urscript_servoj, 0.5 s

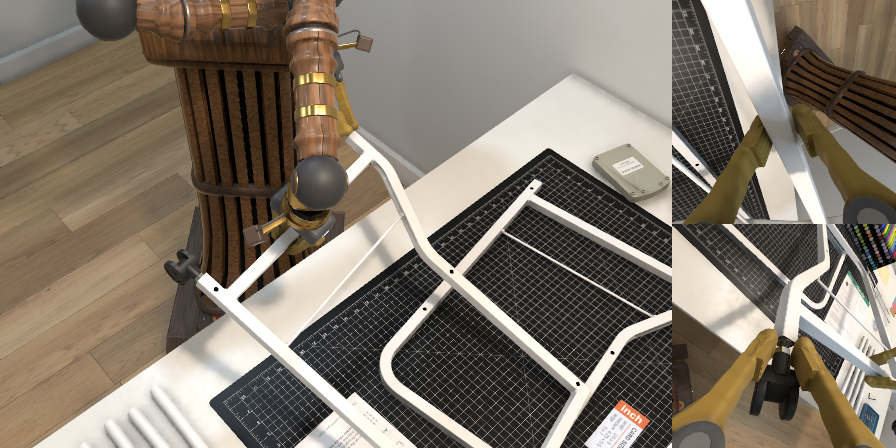R joints 92 -16 78 103 43 75 53, 342 234 1012, 54 42 -72, 84 -33 44, 15. L joints 108 -11 -17 50 35 -80 132, 562 156 976, -30 -25 -92, -53 -76 38, 18. Torso joints 460. Camera 1299 252 1878, -65 -2 -76, -5 100 1
servoj([1.6036, -0.2775, 1.3611, 1.8012, 0.7526, 1.3149, 0.9278]) # right
rq_move(217) # right
servoj([1.8853, -0.1880, -0.3012, 0.8707, 0.6133, -1.3961, 2.3114]) # left
rq_move(209) # left
set_torso([0.460])

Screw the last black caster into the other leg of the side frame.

servoj([1.6154, -0.2871, 1.3505, 1.8020, 0.7477, 1.3209, 0.9104]) # right
rq_move(232) # right
servoj([1.8893, -0.1879, -0.3010, 0.8736, 0.6106, -1.3985, 2.3041]) # left
rq_move(254) # left
